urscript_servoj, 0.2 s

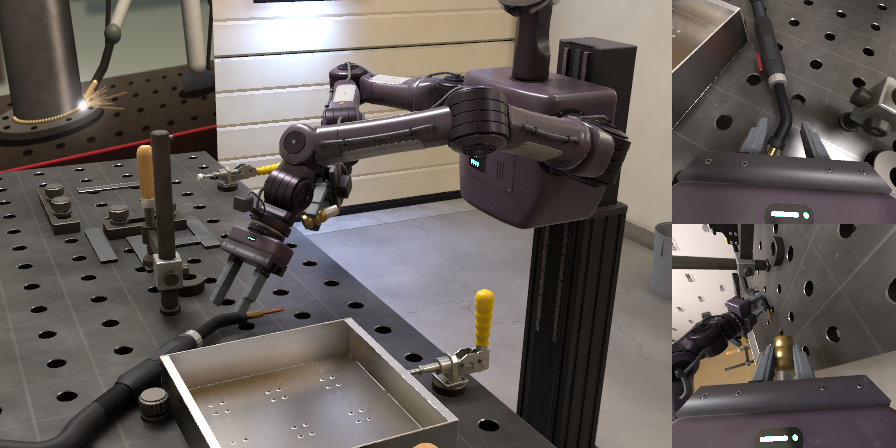R joints 90 69 -97 133 -20 -17 1, 493 -48 92, 60 67 -44, -28 -34 -90, 24. L joints 110 11 -123 66 -63 -10 -12, 727 148 46, 60 25 -76, 38 -92 0, 48. Torso joints 596. Camera 1109 1347 647, -40 -85 -35, -91 42 1
servoj([1.5644, 1.1962, -1.6847, 2.3267, -0.3576, -0.3018, 0.0252]) # right
rq_move(199) # right
servoj([1.9279, 0.1941, -2.1434, 1.1589, -1.0965, -0.1820, -0.2038]) # left
rq_move(144) # left
set_torso([0.596])

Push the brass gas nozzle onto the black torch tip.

rq_move(255) # right
servoj([1.8970, 0.2062, -2.1590, 1.1264, -1.0340, -0.1625, -0.2740]) # left
